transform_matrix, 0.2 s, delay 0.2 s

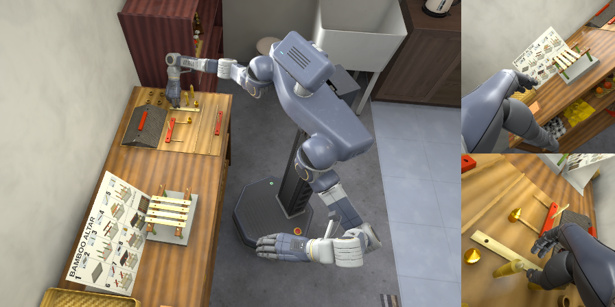R 377 -579 59, 0 0 -100, 49 87 0, 27, tips 15 26 125, 24 67 126, 6 68 126, -10 40 66, -21 39 60. L 313 407 395, 19 -15 -97, -77 60 -24, 96, tips 15 12 123, 21 -106 124, 4 -106 125, -13 -107 122, -28 -104 102. Base. Camera 550 594 1374, -20 -49 -85, -92 38 0
right matrix: -0.873 0.488 0.001 0.377 0.488 0.873 0.002 -0.579 0.000 0.002 -1.000 0.059; gripper: 0.027; thumb: 0.015 0.026 0.125; index: 0.024 0.067 0.126; middle: 0.006 0.068 0.126; ring: -0.010 0.040 0.066; little: -0.021 0.039 0.060
left matrix: -0.614 -0.767 0.188 0.313 -0.789 0.596 -0.148 0.407 0.001 -0.239 -0.971 0.395; gripper: 0.096; thumb: 0.015 0.012 0.123; index: 0.021 -0.106 0.124; middle: 0.004 -0.106 0.125; ring: -0.013 -0.107 0.122; little: -0.028 -0.104 0.102
base: 0.000 0.000 0.000

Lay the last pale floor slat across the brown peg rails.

right matrix: -0.873 0.488 0.001 0.376 0.488 0.873 -0.002 -0.579 -0.002 -0.001 -1.000 0.057; index: 0.024 0.068 0.126
left matrix: -0.614 -0.767 0.188 0.313 -0.789 0.596 -0.148 0.408 0.002 -0.240 -0.971 0.396
